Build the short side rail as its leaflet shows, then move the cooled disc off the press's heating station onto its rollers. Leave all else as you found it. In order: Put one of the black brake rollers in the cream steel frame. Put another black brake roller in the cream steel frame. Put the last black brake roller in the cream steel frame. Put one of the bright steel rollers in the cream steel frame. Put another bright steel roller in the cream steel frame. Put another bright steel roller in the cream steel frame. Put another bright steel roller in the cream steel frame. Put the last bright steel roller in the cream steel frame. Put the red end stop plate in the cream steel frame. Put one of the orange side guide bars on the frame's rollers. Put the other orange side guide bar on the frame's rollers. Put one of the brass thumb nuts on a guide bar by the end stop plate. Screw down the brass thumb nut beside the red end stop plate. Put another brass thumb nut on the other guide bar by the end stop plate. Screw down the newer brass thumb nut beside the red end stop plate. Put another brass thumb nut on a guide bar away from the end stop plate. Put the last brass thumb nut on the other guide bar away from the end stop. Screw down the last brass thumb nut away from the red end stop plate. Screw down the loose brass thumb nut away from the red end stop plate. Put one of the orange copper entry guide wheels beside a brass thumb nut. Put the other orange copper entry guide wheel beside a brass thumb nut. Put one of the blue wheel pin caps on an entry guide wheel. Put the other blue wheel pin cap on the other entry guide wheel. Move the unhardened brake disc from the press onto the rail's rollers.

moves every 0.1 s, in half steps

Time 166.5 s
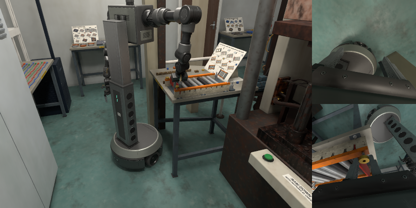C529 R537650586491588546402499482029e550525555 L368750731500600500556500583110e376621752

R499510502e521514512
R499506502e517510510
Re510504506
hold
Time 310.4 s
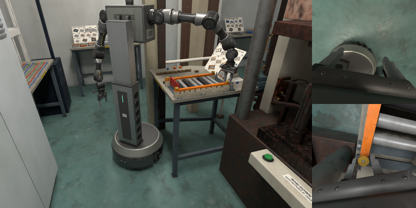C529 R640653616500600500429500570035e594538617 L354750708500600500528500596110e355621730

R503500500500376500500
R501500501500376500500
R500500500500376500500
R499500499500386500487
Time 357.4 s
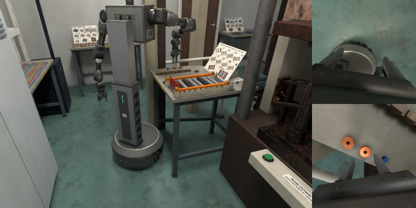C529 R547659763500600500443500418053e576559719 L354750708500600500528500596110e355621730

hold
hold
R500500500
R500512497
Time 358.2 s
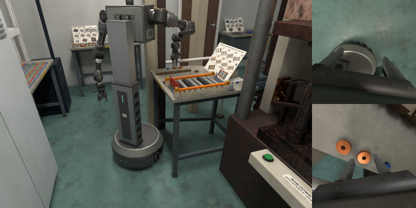C529 R547668762500600499443499418053e574564718 L354750708500600500528500596110e355621730

R500534500
R499516501
R500506500
hold
hold
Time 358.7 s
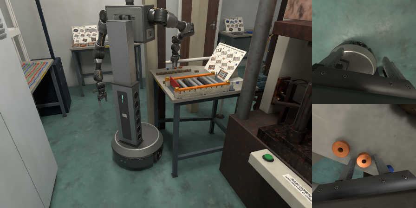C529 R547671762500600500443500418053e572568719 L354750708500600500528500596110e355621730

R500500500500500500478
hold
hold
hold
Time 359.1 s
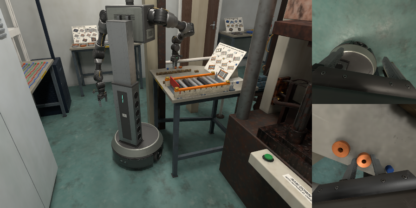C529 R547672762500600500443500418039e572568719 L354750708500600500528500596110e355621730

hold
hold
hold
R500500500500500500490
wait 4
R500462500
R500424500
R501404499
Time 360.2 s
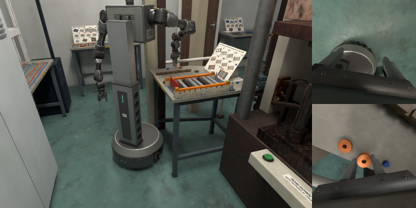C529 R547662762500600500443500418039e575563718 L354750708500600500528500596110e355621730

R506408492e529438492
R525422474500494500500
R547438453500486500500
R566466433500482500500
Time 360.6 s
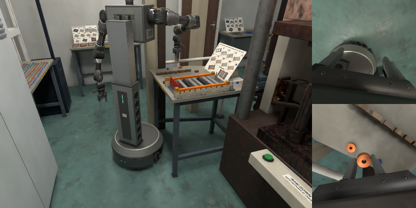C529 R553647755500600500448500414039e583552712 L354750708500600500528500596110e355621730

R577486422499480501500
R582498418499480501500
R579498420500480500500
R579498420500480500500e541478409
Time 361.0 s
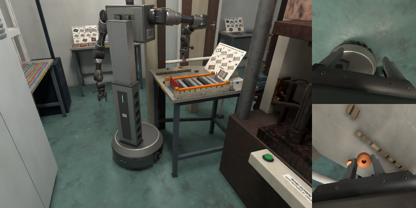C529 R570647739500600500461500408039e594549694 L354750708500600500528500596110e355621730

R579498420500480500500
R579498418500480500500
R580500416499480499500
R582498418499478499500
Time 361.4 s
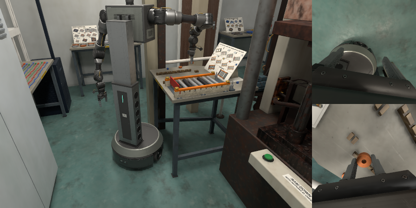C529 R587647722500600499476499403039e601545675 L354750708500600500528500596110e355621730

R579498420500480500500
R579498420500480500500
R580498419500480500500
R580498419500480500500
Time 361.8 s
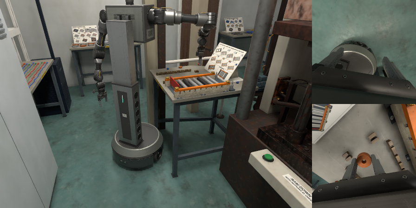C529 R604646705500600500490500400039e603543657 L354750708500600500528500596110e355621730

R579498420501480499500
R578500419500478497500e496486440
R579498418499478499500
R577498422500480500500
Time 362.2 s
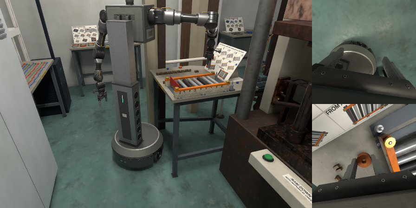C529 R621646689500600500506500400039e602541644 L354750708500600500528500596110e355621730

R577500422500480500500
R572514427500482500500
R558524440499486499500
R534520466499490499500
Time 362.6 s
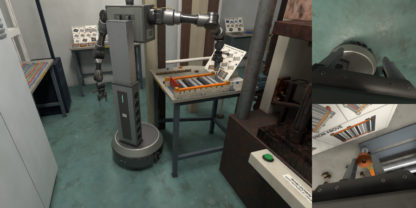C529 R634650675500600499517499401039e601542639 L354750708500600500528500596110e355621730

hold
hold
R499496501
hold
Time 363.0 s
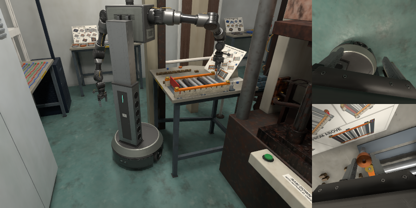C529 R635650675500600499518499402039e601542640 L354750708500600500528500596110e355621730

hold
R501502501
R500504503503500500500
R500506503
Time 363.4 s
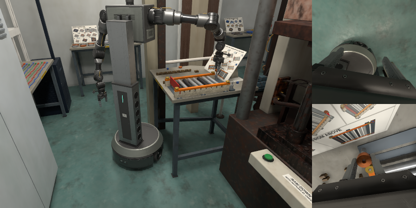C529 R635651675500600500518500402039e601543640 L354750708500600500528500596110e355621730

R500508500
R500510500
R500510500
R500510500
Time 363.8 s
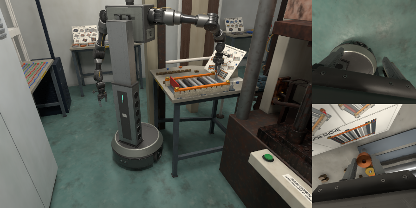C529 R635653675500600501518501402039e601544641 L354750708500600500528500596110e355621730

R500510500
R500510500
R499510501
R497510500
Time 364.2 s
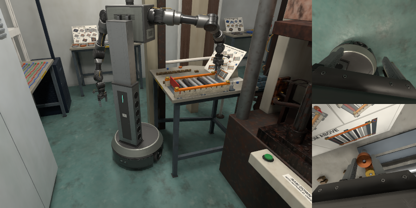C529 R635656675500600501518501402039e601545642 L354750708500600500528500596110e355621730

R500510500
R500510500
R500510500
R500510500
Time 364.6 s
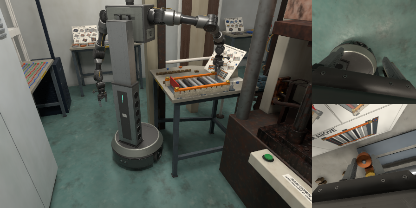C529 R635658675500600501518501402039e601546643 L354750708500600500528500596110e355621730

R500510500
R500506500
hold
hold
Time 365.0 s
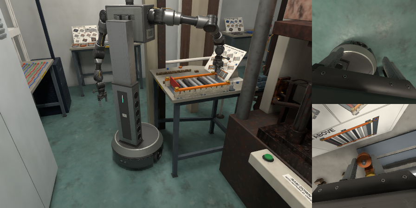C529 R635659675500600501518501402039e601547644 L354750708500600500528500596110e355621730

R500502500499500501510
hold
R500502500500500500500
hold
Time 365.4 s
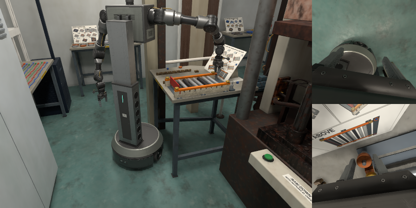C529 R635659675500600500518500402049e601547645 L354750708500600500528500596110e355621730

R497494500
R496466504
R490438512500500500505
R471440539
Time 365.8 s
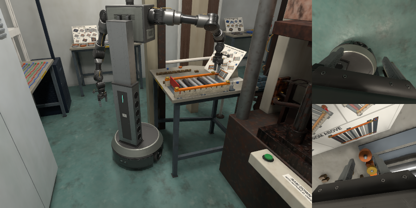C529 R634651677500600500518500402054e601544641 L354750708500600500528500596110e355621730

R447462566500498500500e505478514
R434484584e507488537
R432494588499498501500
R432500586499496501500
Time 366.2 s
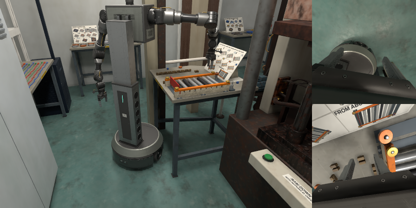C529 R620648694500600500520500402054e602541646 L354750708500600500528500596110e355621730

R431500587
R431500587
R431500587500498500500
R431500587
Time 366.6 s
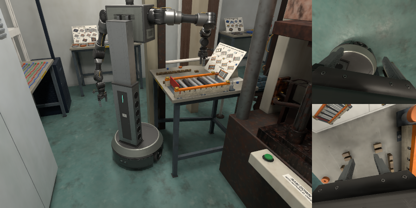C529 R606648711500600500521500402054e603543660 L354750708500600500528500596110e355621730

R431500587501496501500
R429498588e490502583
R432498586500498500500
R431498587500498500500
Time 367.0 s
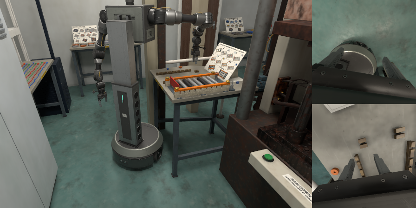C529 R591648730500600500523500403054e600544677 L354750708500600500528500596110e355621730

R431500587500498500500
R431500587500498500500
R432500586500498500500
R432500586500496500500
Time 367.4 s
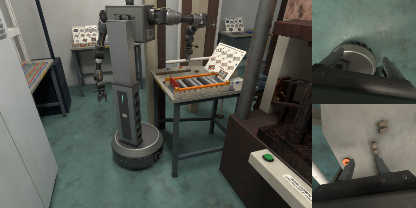C529 R577648747500600500525500403054e594547695 L354750708500600500528500596110e355621730

R432500586
R432506586e446506589
R440518579500498500500e442514582
R459544555
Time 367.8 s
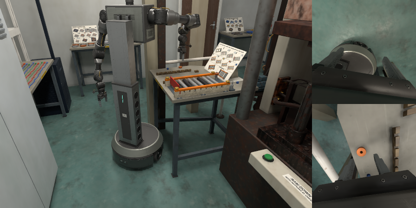C529 R563650764500600500527500404054e583549713 L354750708500600500528500596110e355621730

R479564525
R494550505
R500520500
hold
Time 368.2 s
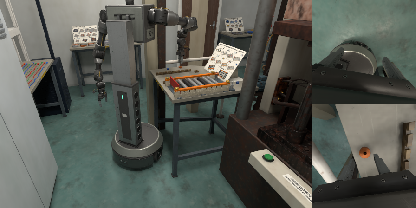C529 R562659766500600500527500404054e578556718 L354750708500600500528500596110e355621730

hold
R500500500
R501510499
R504530496
